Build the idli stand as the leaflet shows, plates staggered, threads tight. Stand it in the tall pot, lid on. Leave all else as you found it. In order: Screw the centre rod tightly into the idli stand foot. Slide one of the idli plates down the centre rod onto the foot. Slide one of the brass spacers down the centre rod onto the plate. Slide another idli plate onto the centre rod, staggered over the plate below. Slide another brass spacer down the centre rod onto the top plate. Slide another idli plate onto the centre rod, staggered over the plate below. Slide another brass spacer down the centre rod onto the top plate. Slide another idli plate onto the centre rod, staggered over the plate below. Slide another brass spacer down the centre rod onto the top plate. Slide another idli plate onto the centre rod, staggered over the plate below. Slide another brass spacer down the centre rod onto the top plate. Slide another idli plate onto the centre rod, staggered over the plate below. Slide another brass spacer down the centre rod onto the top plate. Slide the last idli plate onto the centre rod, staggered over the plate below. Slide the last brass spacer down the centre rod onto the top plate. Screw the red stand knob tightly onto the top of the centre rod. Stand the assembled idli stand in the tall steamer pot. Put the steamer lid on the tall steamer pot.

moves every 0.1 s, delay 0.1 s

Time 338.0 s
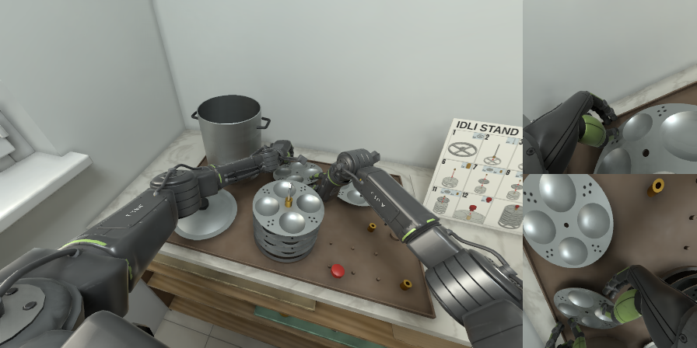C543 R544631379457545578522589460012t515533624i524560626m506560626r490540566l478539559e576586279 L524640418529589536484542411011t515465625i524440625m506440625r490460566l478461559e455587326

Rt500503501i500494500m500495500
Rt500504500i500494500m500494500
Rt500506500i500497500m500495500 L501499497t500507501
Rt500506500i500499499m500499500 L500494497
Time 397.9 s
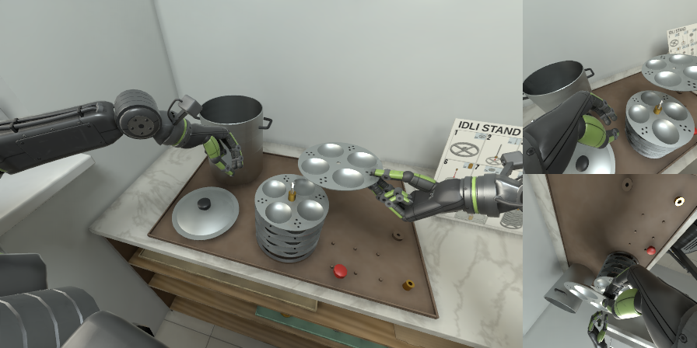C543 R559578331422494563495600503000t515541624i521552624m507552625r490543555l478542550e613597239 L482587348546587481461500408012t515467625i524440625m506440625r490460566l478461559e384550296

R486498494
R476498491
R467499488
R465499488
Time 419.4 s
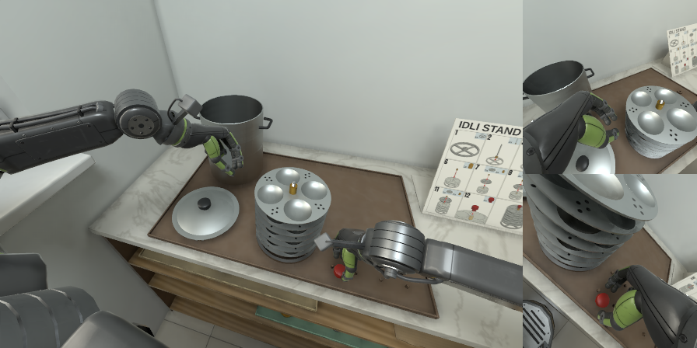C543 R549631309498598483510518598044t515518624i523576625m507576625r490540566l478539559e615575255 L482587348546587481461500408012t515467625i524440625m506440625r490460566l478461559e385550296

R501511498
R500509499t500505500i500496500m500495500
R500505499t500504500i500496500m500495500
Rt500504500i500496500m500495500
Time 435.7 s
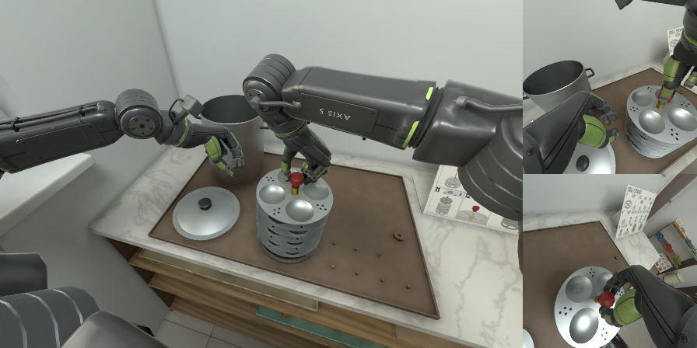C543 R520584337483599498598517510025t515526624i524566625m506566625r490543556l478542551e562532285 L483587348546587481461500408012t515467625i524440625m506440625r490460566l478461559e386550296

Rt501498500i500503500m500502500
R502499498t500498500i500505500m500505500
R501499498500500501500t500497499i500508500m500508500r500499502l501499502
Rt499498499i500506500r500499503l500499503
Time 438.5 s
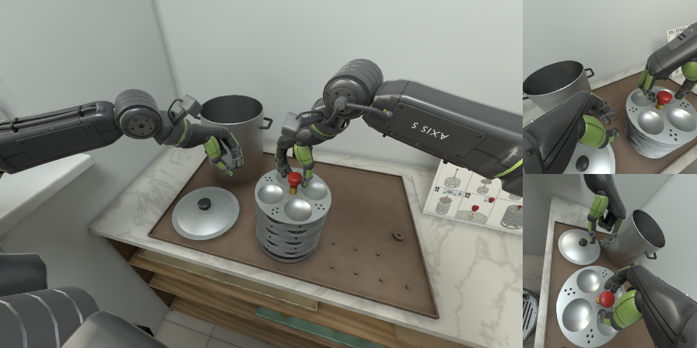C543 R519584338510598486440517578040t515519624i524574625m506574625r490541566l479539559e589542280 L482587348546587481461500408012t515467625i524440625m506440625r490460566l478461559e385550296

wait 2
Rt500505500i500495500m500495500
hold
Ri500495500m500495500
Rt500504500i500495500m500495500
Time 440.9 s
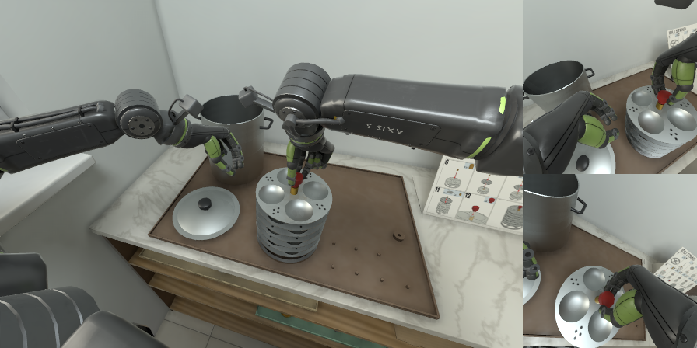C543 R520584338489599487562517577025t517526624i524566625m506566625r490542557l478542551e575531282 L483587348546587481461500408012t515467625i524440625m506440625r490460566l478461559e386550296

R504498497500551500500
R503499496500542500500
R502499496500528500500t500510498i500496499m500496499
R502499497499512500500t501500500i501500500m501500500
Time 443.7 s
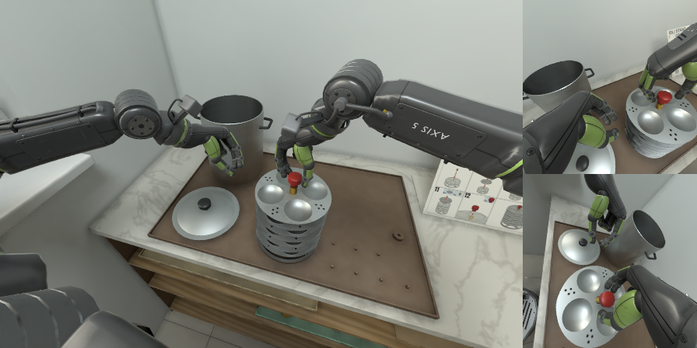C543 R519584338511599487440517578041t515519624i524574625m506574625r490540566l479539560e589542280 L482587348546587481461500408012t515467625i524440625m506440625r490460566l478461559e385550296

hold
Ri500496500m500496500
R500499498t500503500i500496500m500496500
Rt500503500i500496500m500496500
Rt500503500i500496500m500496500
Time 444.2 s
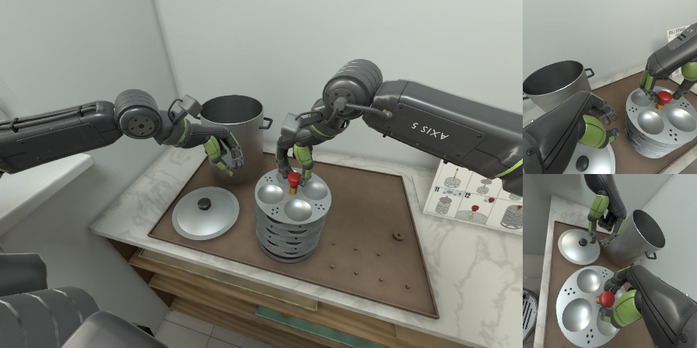C543 R519584338511599486440517578030t515524624i524569625m506569625r490540566l479539560e588542279 L482587348546587481461500408012t515467625i524440625m506440625r490460566l478461559e385550296

Rt500502500i500499500m500499500
Rt501510498i499496499m500496498r500500498l500500498
Rt501517496i499493498m500493497r500500497l501500497
Rt502519495i499491498m500491497
Rt501519495i499490498m499490497r500500497l501501497
Rm499489497r500500497
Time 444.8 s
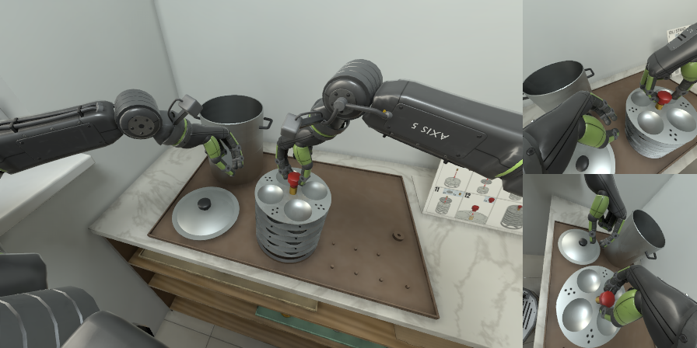C543 R519584338511599487440517578026t515527624i524567625m507568625r490540563l479539557e588542279 L482587348546587481461500408012t515467625i524440625m506440625r490460566l478461559e385550296

R501499499500507500500i499490497r500500497l500500498
R502499499500521500500r500500497l500500498
R503499499500535499500
R503499499500547499500t502519494r500501497l500501498
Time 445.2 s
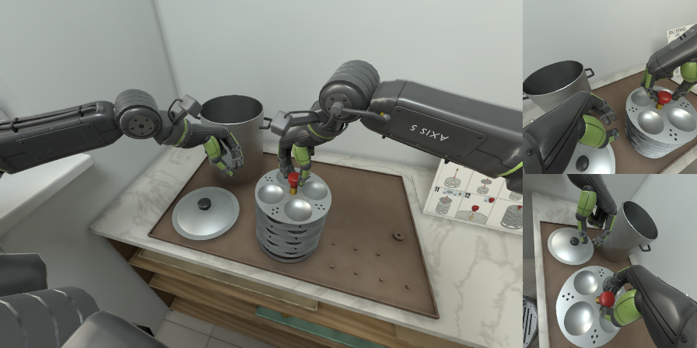C543 R519584338507599484459517589025t515526624i524566625m506567625r491540559l479540554e588540279 L482587348546587481461500408012t515467625i524440625m506440625r490460566l478461559e385550296

R504499499500553500500
R505499498500555500500
R505499498500556499500t501513497i498493499m500493498r499501499l500501498
R504499498500555499500t501515496i498492498m500493497
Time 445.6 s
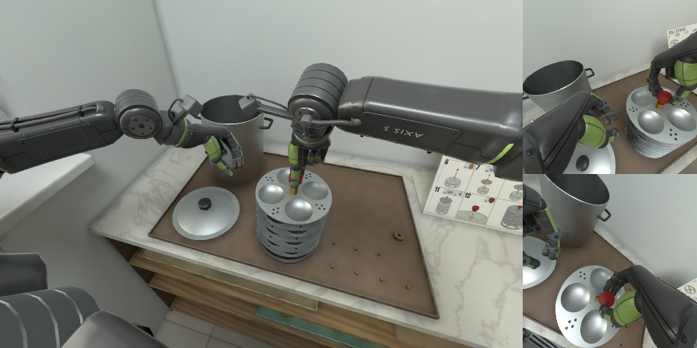C543 R519584338493598484535517592025t516526624i525567625m506566625r491541557l479541552e581532281 L483587348546587481461500408012t515467625i524440625m506440625r490460566l478461559e385550296

R504499497500555500500t500518495i498491498m500493497r499501499l500501499
R504499496500555500500t500520494i498490497m500492497r500502499
R504498496500550499500
R503499496500542499500
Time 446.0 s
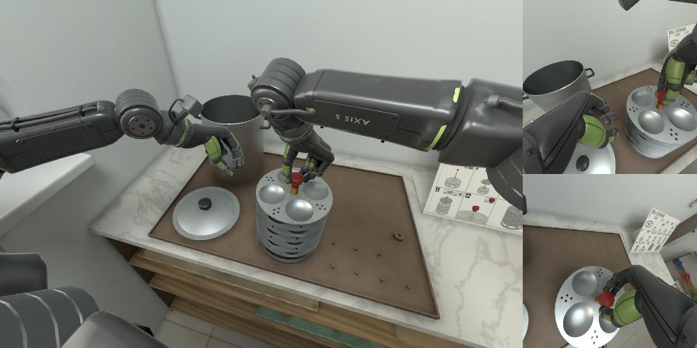C543 R520584338484598494591517537025t516526624i524566625m506566625r490543556l478542551e568530284 L483587348546587481461500408012t515467625i524440625m506440625r490460566l478461559e386550296

R502499496500528500500t501510498i499496499m500496499
R502499497499512500500t501500500i500501500m500499500r500499500
Rt501498500i500503500m500502500
R502499498500500501500t500497500i500505500m500505500
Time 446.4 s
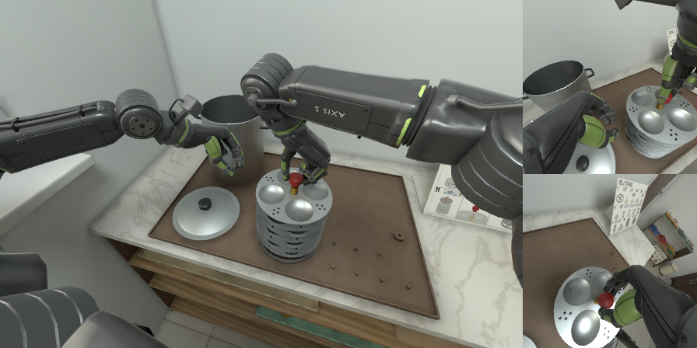C543 R520584337483599499599517504028t516523625i524566625m506565625r490543556l478542551e560532285 L483587348546587481461500408012t515467625i524440625m506440625r490460566l478461559e386550296

R501499498500500501500t499496499i500507500m500508500r500499502l500499501
Rr500498506l501497503
Rm500504500r500500505l501498505
Rr500499503l500499503
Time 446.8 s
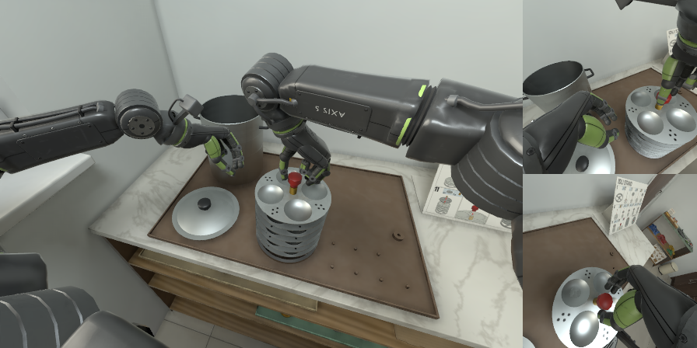C543 R520584337483599499598517504040t515518624i524573625m506573625r490541560l479540553e560532286 L483587348546587481461500408012t515467625i524440625m506440625r490460566l478461559e385550296

R500499499500492500500t500501500r500500502l500500502
R501499499500479501500r500500502l500500502
R501499500500465501500r500500502
R500499500500454501500r500500502l500500502
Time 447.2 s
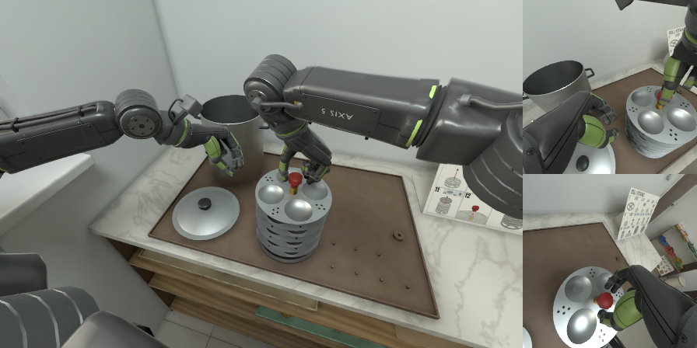C543 R520584337483598495595518525040t515519624i524574625m506574625r490541563l478539557e563531285 L483587348546587481461500408012t515467625i524440625m506440625r490460566l478461559e385550296

R499499500500447500500r500500502
R499499500500445500500r500500502l500500502
R498499499500445501500
R498499499500446501500l501500501
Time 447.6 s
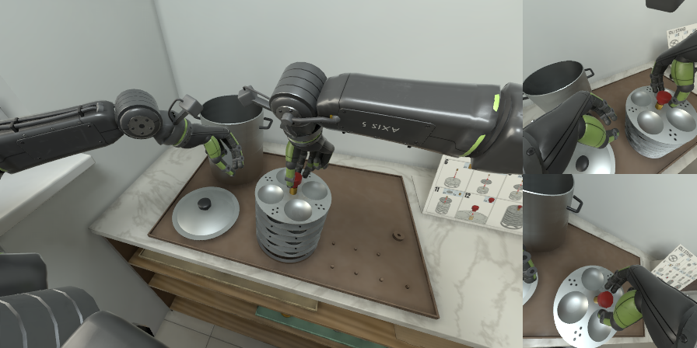C543 R520584338492598485548517586040t515519624i524574625m506574625r490541565l478539559e575530282 L483587348546587481461500408012t515467625i524440625m506440625r490460566l478461559e385550296

R498499499500446501500
R498499498500445501500
R498499497500450501500
R499499498500459500500
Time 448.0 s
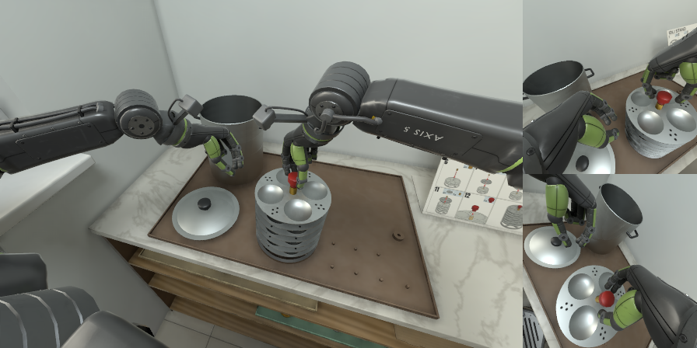C543 R519584338505598483469517594040t515519624i524574625m506574625r490541566l479539559e586537279 L482587348546587481461500408012t515467625i524440625m506440625r490460566l478461559e385550296

R499499498500472500500
hold
R501499498501497500500
hold
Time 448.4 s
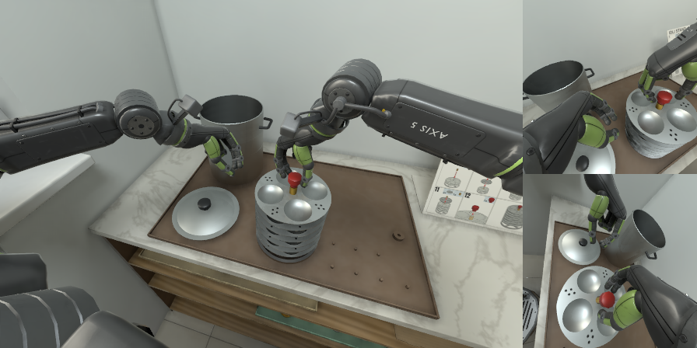C543 R518584338511598486440517578040t515519624i524574625m506574625r490541566l479539559e588541280 L482587348546587481461500408012t515467625i524440625m506440625r490460566l478461559e385550296

hold
Rt500504500i500495500m500496500
hold
Rt500504500i500496500m500496500
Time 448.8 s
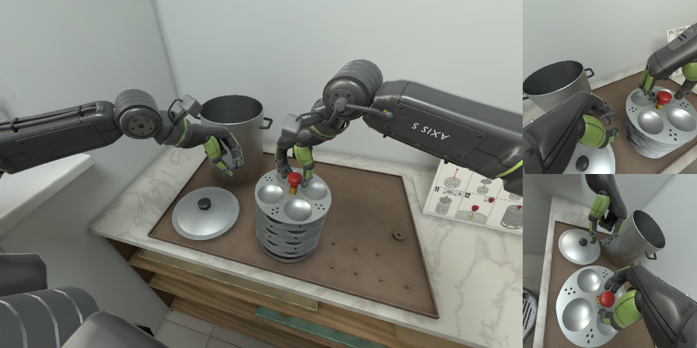C543 R519584338511599487440517578036t515521624i524571625m506572625r490541566l479539559e589542279 L482587348546587481461500408012t515467625i524440625m506440625r490460566l478461559e385550296

Rt500503500i500495500m500496500
Rt500503500m500496500
Rt499503500i499500500m500496500
Rt499503500m500501500
Rt500505499i499495499m500497499
Rt501511498i499491499m500494498r500500497l500500497
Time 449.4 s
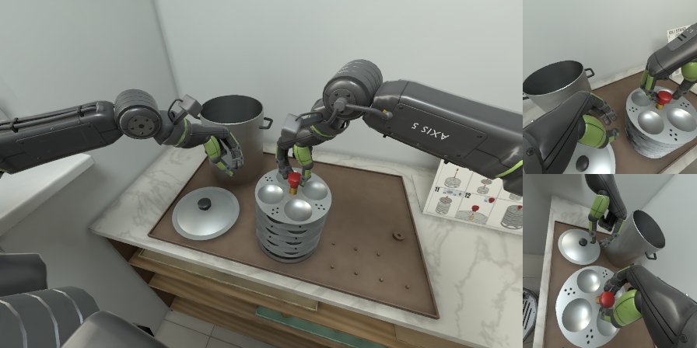C543 R519584338511599487440517578029t515525624i523569625m506569625r490541566l479539559e589542279 L482587348546587481461500408012t515467625i524440625m506440625r490460566l478461559e385550296

Rt501512497i499491498m500492497
Rt501513497i499491498m500492498r500500497
Ri499491498r500500497l501501498
R501499498500508500500t501514497l501501498
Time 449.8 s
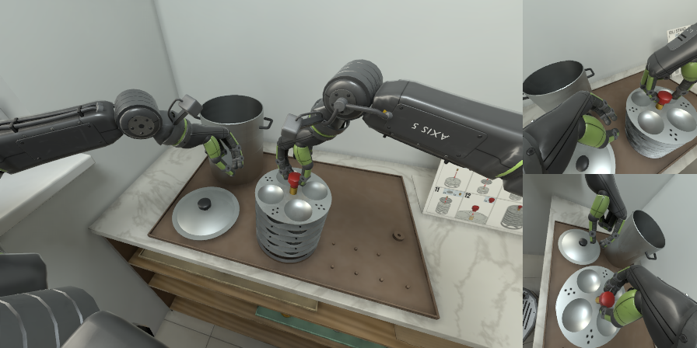C543 R519584338511599487440517578026t515526624i524566626m506567625r490540562l479539556e589542279 L483587348546587481461500408012t515467625i524440625m506440625r490460566l478461559e385550296

R502499499500521500500r500500497l501501498
R503499499499535500500t502515496i499491497m500492497l500500498
R503499499500547499500t502516496i499490497m500491497r499500497l500500498
R504499498500553499500t502517495l500500498
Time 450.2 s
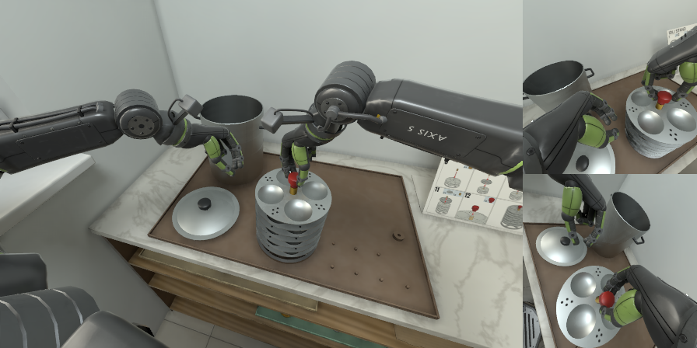C543 R519584338504598483475518595025t515526624i524566626m506567625r491540559l479540554e588538279 L483587348546587481461500408012t515467625i524440625m506440625r490460566l478461559e385550296

R504499498500555500500t502518495i498489497r500501498l500501498
R504499498500556499500t502519494m499490496
R504499497500556499500l500501499
R504499497500555499500r499501499
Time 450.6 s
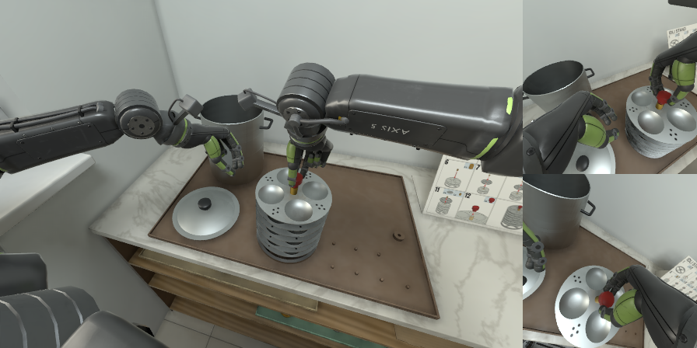C543 R519584338490598485554517583025t516526624i524566626m506566625r490541557l479541551e578531281 L483587348546587481461500408012t515467625i524440625m506440625r490460566l478461559e385550296

R504498496500555499500
R504498496500550500500t500520494m500492497r500501499
R503498496500541500500
R502498496500528500500t500510498i499495499m500496499
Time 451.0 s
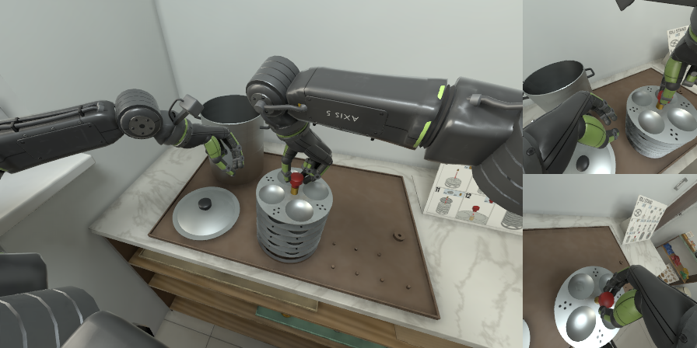C543 R520584337483598496596518521025t516525624i524565625m506565625r490542556l478542551e565530284 L483587348546587481461500408012t515467625i524440625m506440625r490460566l478461559e386550296

R502499497500512500500t501500500i500501500m499500500
Rt501498500i500503500m500502500r499500500
Rt500497500i500505500m500505500
Rt499496499i500508500m500508500r500499502l500499501
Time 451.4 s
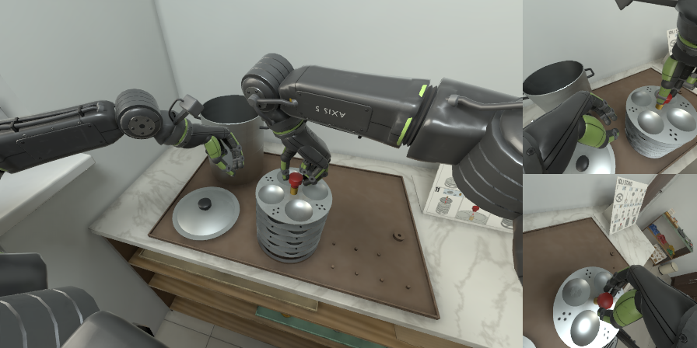C543 R520584337483599500598517504031t517521625i524567625m506566625r490542556l478542551e560531285 L483587348546587481461500408012t515467625i524440625m506440625r490460566l478461559e385550296

Rt498497499r501497503l501497503
Rt498498500r500499506l501498505
Rm501502500r500499504l500499503
R500499499500493500500t500501500r500499503l500500502
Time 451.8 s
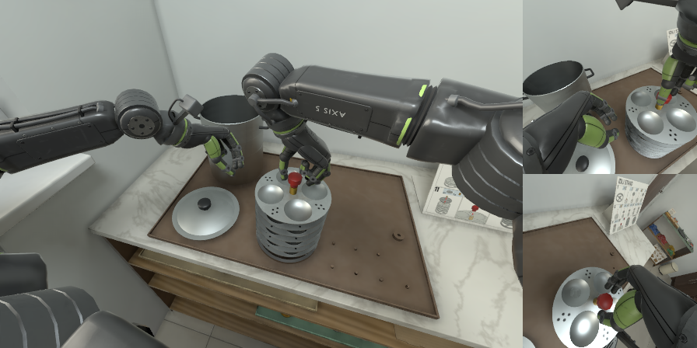C543 R520584337483599499598517504041t515517624i524574625m506573625r490540561l479539555e560532285 L483587348546587481461500408012t515467625i524440625m506440625r490460566l478461559e385550296

R500499499500479500500t500502500r500500502l500500502
R500499500500465501500r500500502
R500499500500454501500r500500502
R500498500500447501500r500500502l501500502
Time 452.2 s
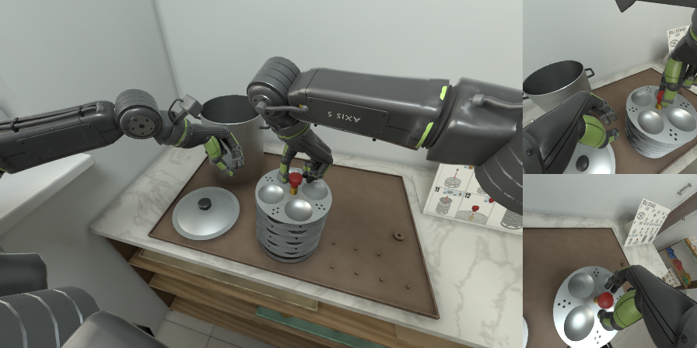C543 R520584338484598492589518541040t515519624i524574625m506574625r490540564l478539557e565530284 L483587348546587481461500408012t515467625i524440625m506440625r490460566l478461559e385550296

R499498500500445501500
R498499499500445501500r500501501l500500502
R498500499500445500500l500500501
R498499499500446500500r500500501
